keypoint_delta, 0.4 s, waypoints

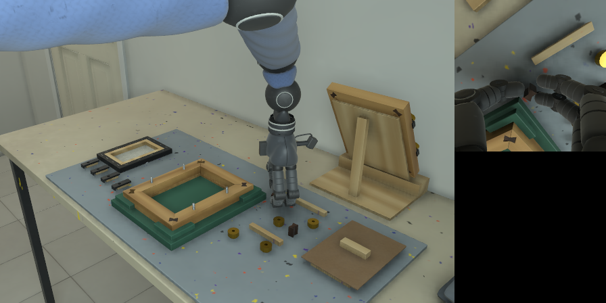R 116 593 944, 0 100 0, 14 0 -99, 16, tips 0 -20 159, 15 18 161, -15 18 160. Base. Camera 614, -1 44 90, 100 1 0

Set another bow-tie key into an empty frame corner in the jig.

R500500500503500484498500516t500508500i500490500m500492500 B500500500
